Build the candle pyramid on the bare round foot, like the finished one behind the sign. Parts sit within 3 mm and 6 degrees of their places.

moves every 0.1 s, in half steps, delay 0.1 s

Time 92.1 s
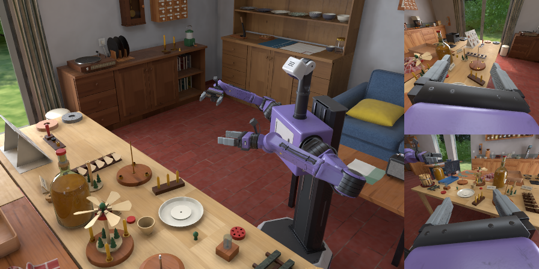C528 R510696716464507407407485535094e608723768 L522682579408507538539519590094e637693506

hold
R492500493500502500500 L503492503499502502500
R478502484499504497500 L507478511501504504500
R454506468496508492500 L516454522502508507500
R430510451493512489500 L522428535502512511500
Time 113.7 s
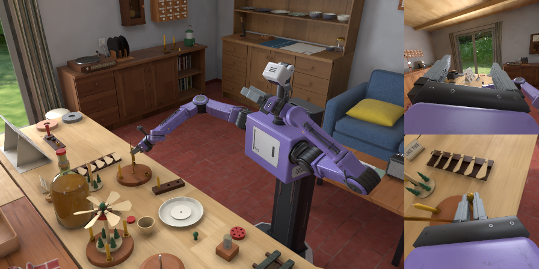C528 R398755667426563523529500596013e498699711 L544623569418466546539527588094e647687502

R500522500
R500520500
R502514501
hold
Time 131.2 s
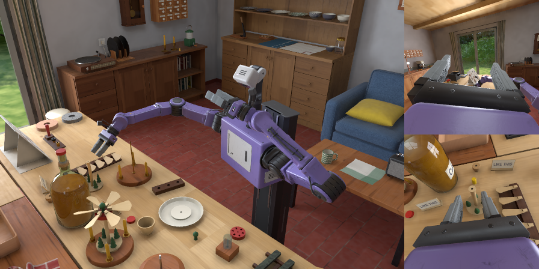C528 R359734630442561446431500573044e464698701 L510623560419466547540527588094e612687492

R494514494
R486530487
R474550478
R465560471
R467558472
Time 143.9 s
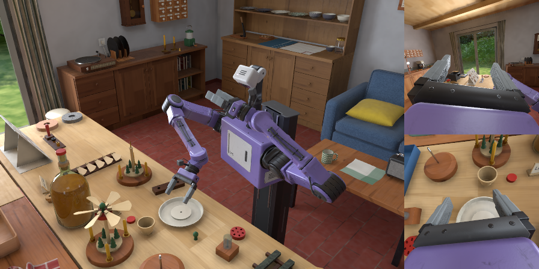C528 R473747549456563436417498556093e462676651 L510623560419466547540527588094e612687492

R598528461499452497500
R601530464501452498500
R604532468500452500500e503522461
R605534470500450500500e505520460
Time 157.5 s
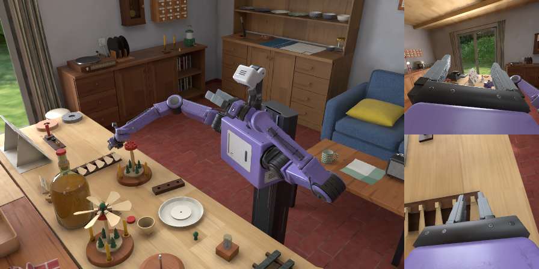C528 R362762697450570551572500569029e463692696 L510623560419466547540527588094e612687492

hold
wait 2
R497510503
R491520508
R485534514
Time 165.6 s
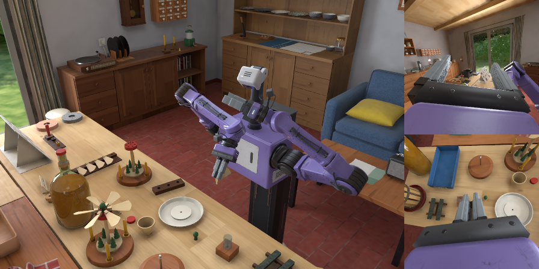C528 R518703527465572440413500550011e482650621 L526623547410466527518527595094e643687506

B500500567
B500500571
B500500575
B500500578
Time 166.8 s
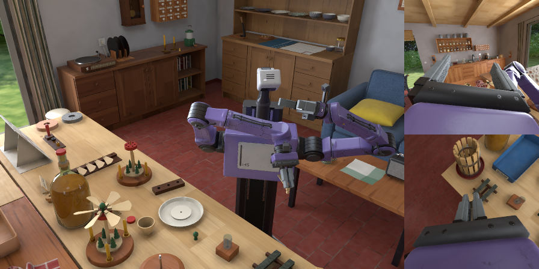C528 R590703514512572432402500483011e504650561 L584623534414466463453527584094e700687580

B500500587
B500500585
B500500583
B500500581
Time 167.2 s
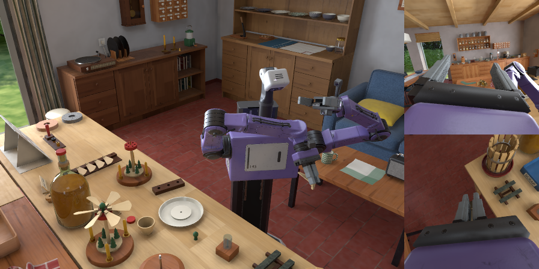C528 R617703522529572437409500458011e520650546 L606623540426466442433527570094e706687613

B500500578
B500500575
B500500571
B500500567
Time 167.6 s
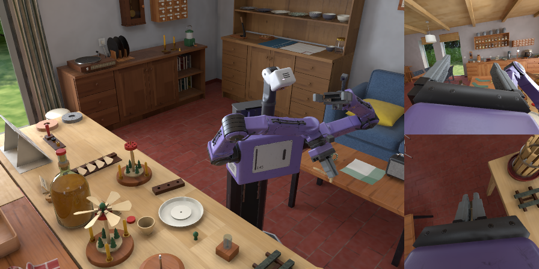C528 R638703535542572445421500439011e538650536 L623623549441466427419527553094e704687643

R498498499 B500500563
B500500559
B500500553
R498500499 B500500548
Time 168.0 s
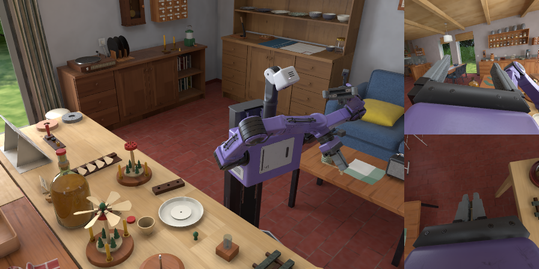C528 R652703548552572454433500425011e553650532 L635623560455466417411527537094e698687666

B500500543
B500500537
B500500531
B500500525
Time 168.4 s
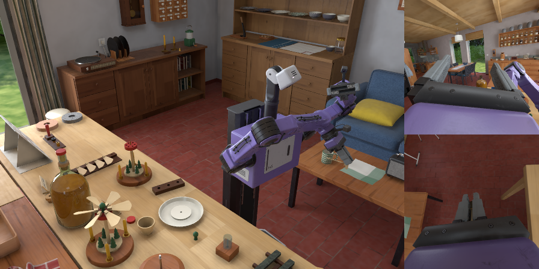C528 R660703558557572460443500418011e563650530 L642623568466466412407527526094e692687680

R499500497 L499500497 B500500519
B500500512
hold
B498500501
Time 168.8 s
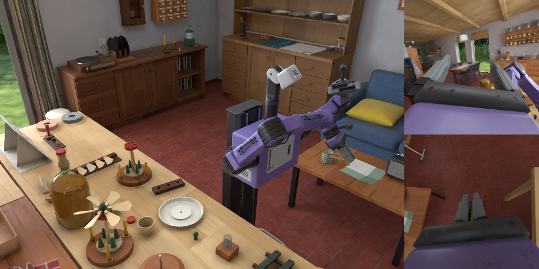C528 R663703562559572463447500415011e567650529 L644623571470466411406527521094e690687685

B493500500
B487500500
B481500500
L494498504 B475500500
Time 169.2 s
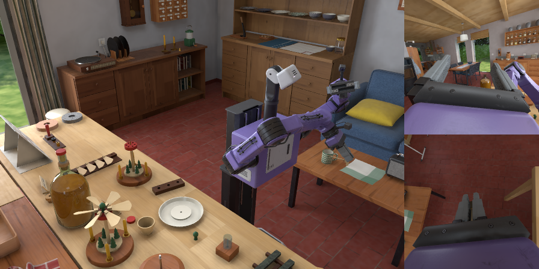C528 R661703565559572464447500415011e563650533 L642623573470466411406527521094e686687688

B469500500
B463500500
B458500500
B452500501
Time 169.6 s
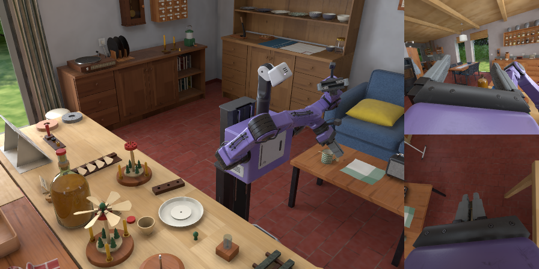C528 R652703575559572464447500415011e553650544 L633623584470466411406527521094e676687699

B448500501
B444500501
B440500500
B436500500
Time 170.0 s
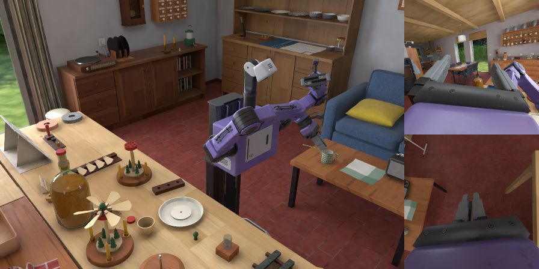C528 R637703592559572464447500415011e538650562 L618623601470466411406527521094e661687717

B433500501
R497498501 B430500501
B428500501
B426500500
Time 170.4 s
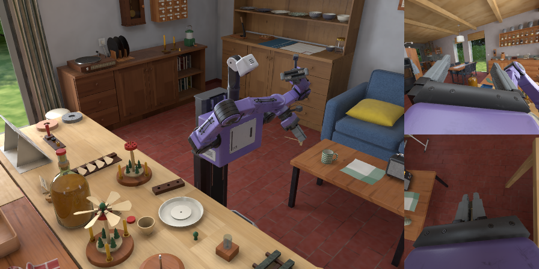C528 R618703614559572464448500415011e519650584 L599623623470466411406527521094e641687740

B425500501
B424500501
B424500501
B425500500
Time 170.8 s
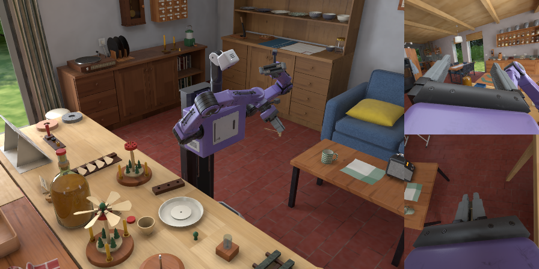C528 R597703638559572464448500415011e498650608 L577623647471466411406527521094e620687764

B426500500
B427500501
B429500501
B432500501
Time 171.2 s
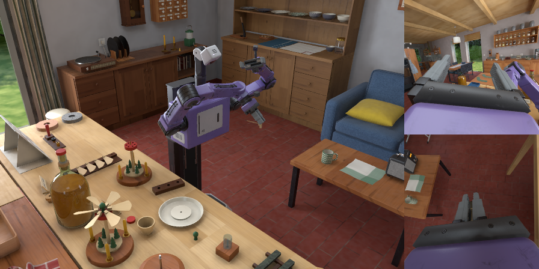C528 R576703662559572464448500415011e477650631 L557623671471466411406527521094e599687787

B435500500
B438500500
B442500500
B446500501
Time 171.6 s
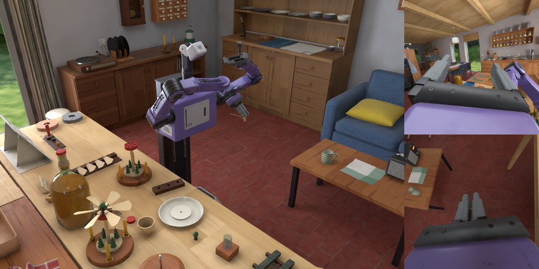C528 R558703682559572464448500415011e459650651 L538623691471466411406527520094e581687807

B450500501
B455500501
B461500500
B467500500
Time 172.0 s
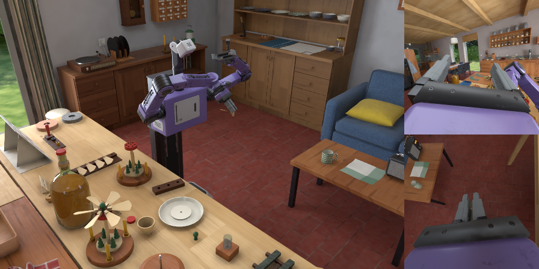C528 R544703698559572464448500415011e447650666 L525623707471466411406527520094e568687822

B472500500
B478500500
B484500500
B491500500
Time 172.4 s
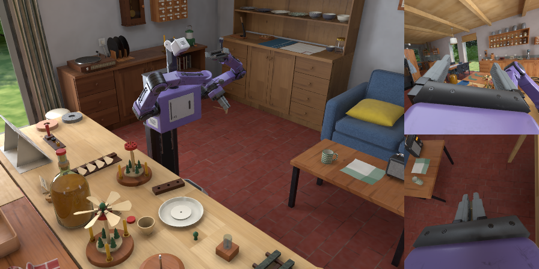C528 R536703706559572464448500415011e440650673 L517623715471466411406527520094e562687829

hold
B500500496
B500500488
B500500479
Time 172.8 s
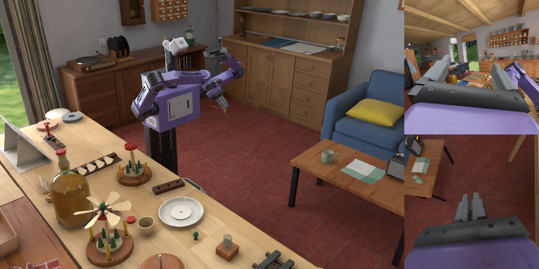C528 R536703707559572464448500415011e438650674 L517623715471466411406527521094e562687829

B500500472
B500500465
R499500497 B500500458
B500500451
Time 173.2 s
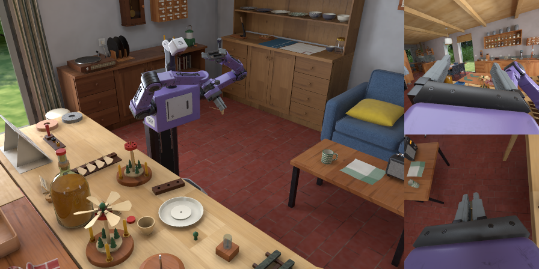C528 R530703699556572459440500420011e430650675 L512623709463466414408527529094e568687817

B500500445
L496498499 B500500439
R498500499 B500500434
B500500430
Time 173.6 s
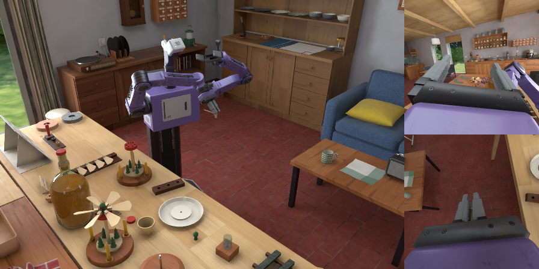C528 R518703685548572450428500431011e414650679 L502623699449466421414527544094e575686794

B500500425
R498500499 B500500421
L498500499 B500500418
B500500417
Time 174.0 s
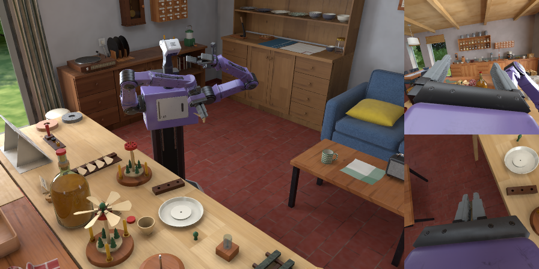C528 R498703671536572441414500449011e395650688 L486623688432466435426527562094e578686764

B500500415
B500500414
B500500414
B500500414
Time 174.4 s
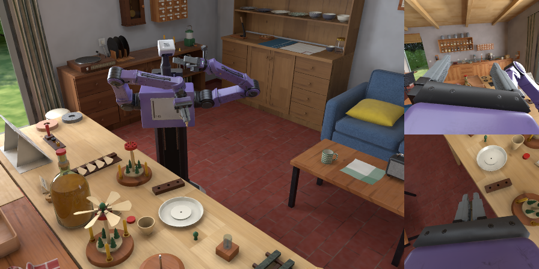C528 R473703661520572434404500472011e378650703 L465623680418466453444527578094e574686730

B500500416
B500500418
B500500421
B500500424
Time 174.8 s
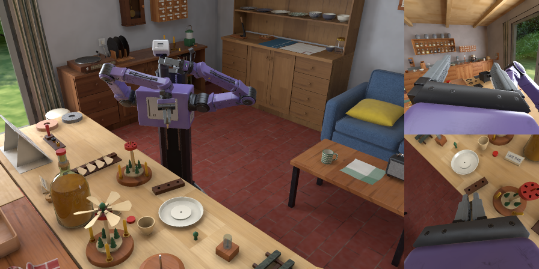C528 R447703657503572431400500496011e365650721 L444623677409466475465527590094e562686700

B500500428
B500500433
B500500439
L502500501 B500500445
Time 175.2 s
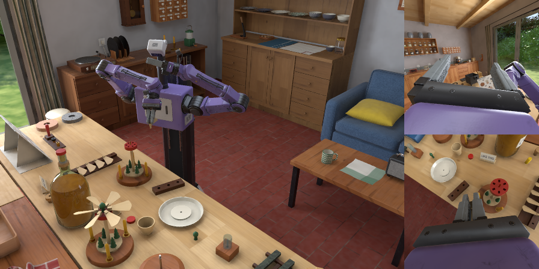C528 R425703659488572432401500517011e358650737 L426623679406466494484527595094e547686678

B500500451
B500500457
B500500464
R502500501 B500500472
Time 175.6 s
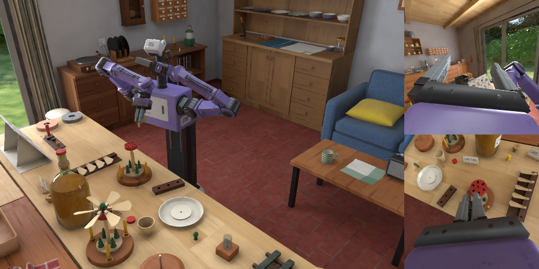C528 R410703662479572434405500530011e355650749 L414623683406466507498527596094e535686665

B500500480
R503500499 B500500487
R503498499 L503500499
hold
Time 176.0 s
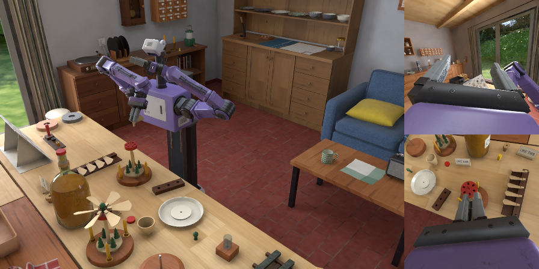C528 R405703664475572435407500536011e354650753 L410623685407466512503527596094e530686661

hold
hold
hold
R507506504
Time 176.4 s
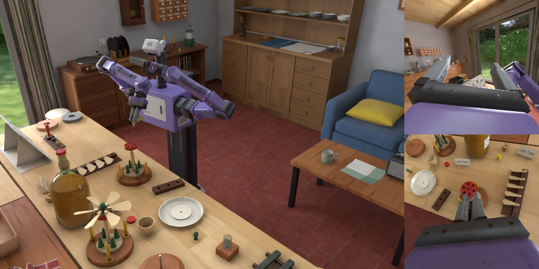C528 R405703664475572435407500536011e355650753 L410623684407466512503527596094e530687661

R518514508
R535524516500498500500
R547532522
R552538526
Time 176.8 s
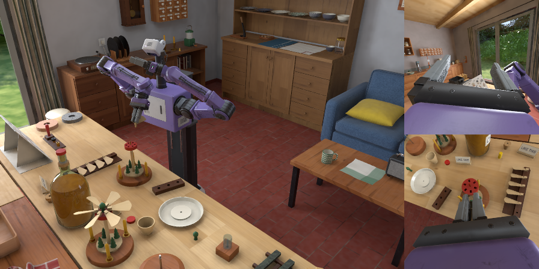C528 R410706666476572435406500535011e357650751 L410623684407466512503527596094e530687661

R552540526501498498500
R544532521
R533524515
R518512508
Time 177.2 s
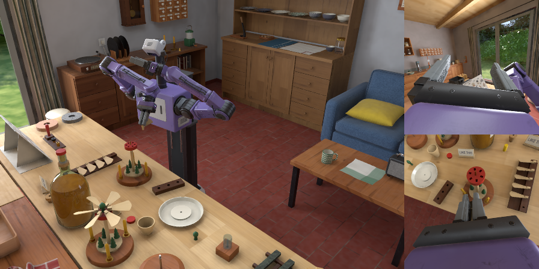C528 R418712670477572435406501534011e361650748 L410623684407466512503527596094e530687661

R509506505
hold
hold
hold
B500500496
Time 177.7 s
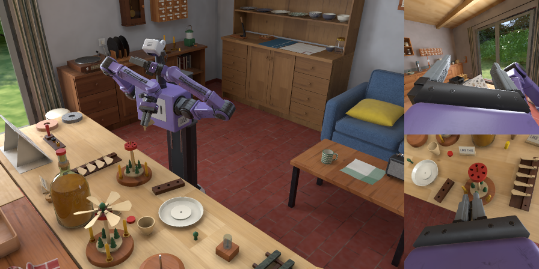C528 R419713671477572435406501534011e362650747 L410623684407466512503527596094e530687661

B500500486
B500500471
R496500501 B500500456
L495500503 B500500444
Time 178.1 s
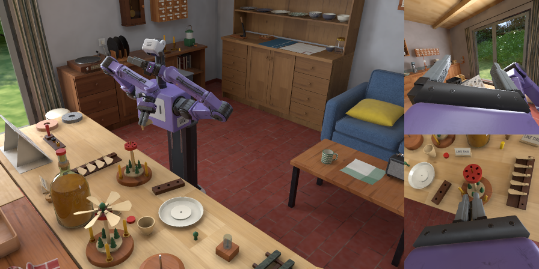C528 R412713673472572437409501541011e361650754 L405623687408466519510527596094e523687655

B500500435
B500500428
B500500426
B500500427
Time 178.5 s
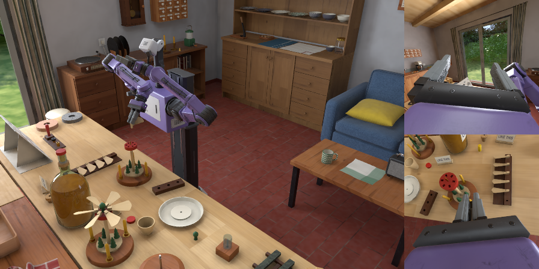C528 R394713681460572444419501559011e360650771 L389623697414466538529527592094e499686642

R499500502 B500500431
B500500438
B500500448
B500500461
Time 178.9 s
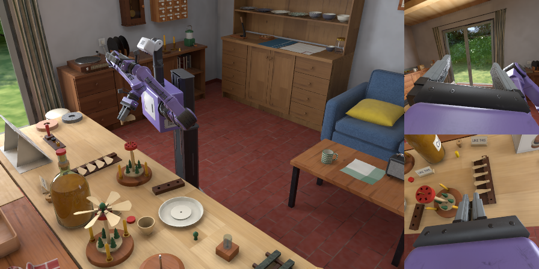C528 R379713692450572452431501573011e363650787 L378623709422466553546527585094e475686634

B500500476
R503498499 B498500491
R503498497 L503500497 B489500499
B475500501
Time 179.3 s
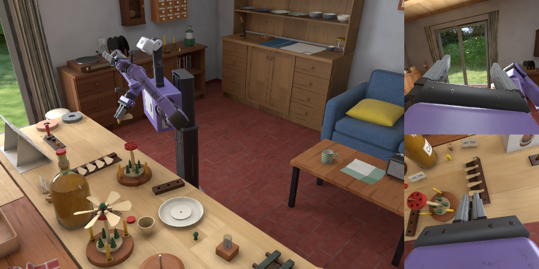C528 R377713695448573455435501576011e365650791 L376623712425466556550527583094e471686633

B464500501
B462500501
R505498504 B472500500
B488500502
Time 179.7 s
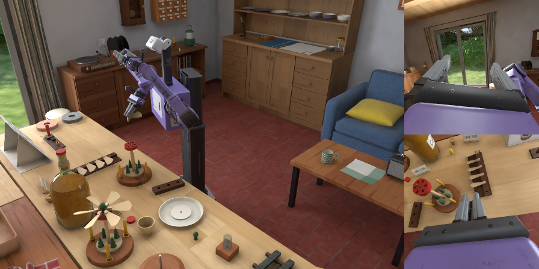C528 R393712702448572454435500576011e379650796 L393622718425466556549528583094e484687639

B499500510
B502500524
R499500497 B501500540
R510496501 B500500553
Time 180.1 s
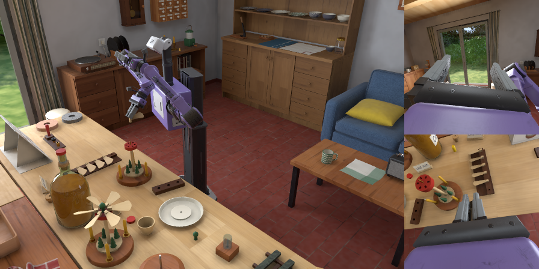C528 R395713697452573451430501571011e377650791 L393623713421466551544527586094e493687641

L512496502 B500500564
B500500570
R497502497500498500500 B500500574
R500500500 B500500573
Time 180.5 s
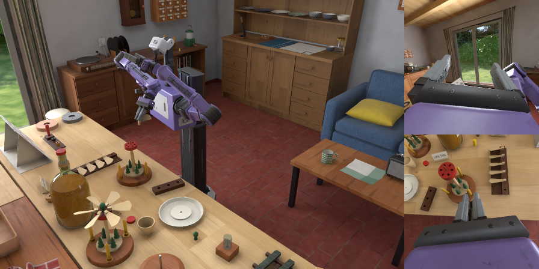C528 R411713685462573443417501556011e375650774 L406623701412466535526527593094e518687650

B500500570
B500500563
B500500554
B500500541
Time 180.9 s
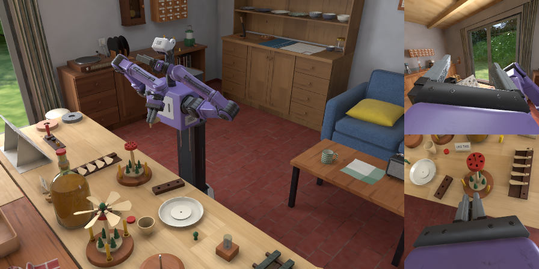C528 R429713678474572436408500539011e376650758 L421623693408466517508527596094e540687663

B500500526
R497500501 L497500501
R496500501500502500500
hold
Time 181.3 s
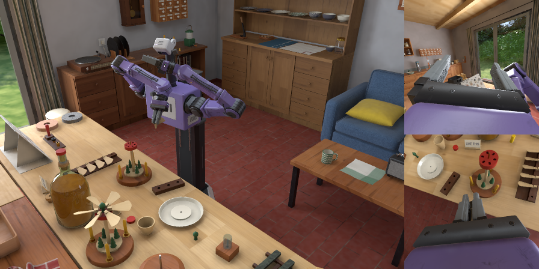C528 R433713677477572435406500534011e376650754 L425623691407466513504527596094e544687667

hold
L500500500
hold
hold
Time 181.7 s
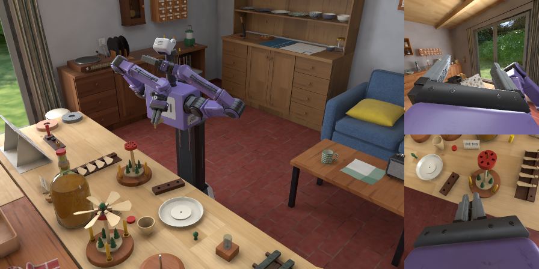C528 R433713677476572435406500535011e376650754 L424623691407466513504527596094e544687667

hold
R486500491
R468500481
R439500462
R416502448500498500500
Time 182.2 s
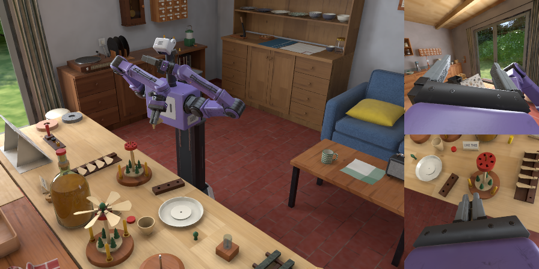C528 R428713674476572435406500535011e374651755 L424623691407466513504527596094e544687667

R402502439
R402502439
R420500450
R443500464
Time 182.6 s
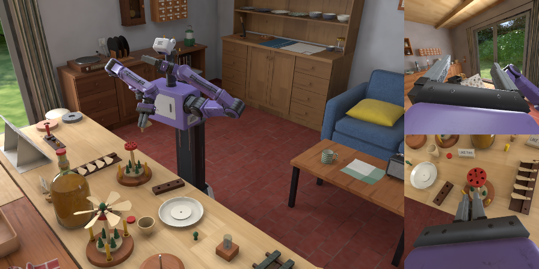C528 R412713664477573435406500534011e365656756 L424623691407466513504527596094e544687667

R468500481
hold
R496500499
hold
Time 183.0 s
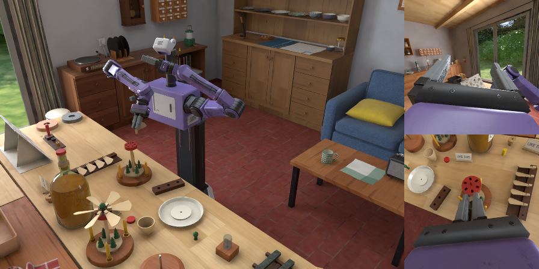C528 R408713662477572435406500534011e363657756 L424623691407466513504527596094e544687667

hold
R494502485
R491508471
R483516450
R481524439
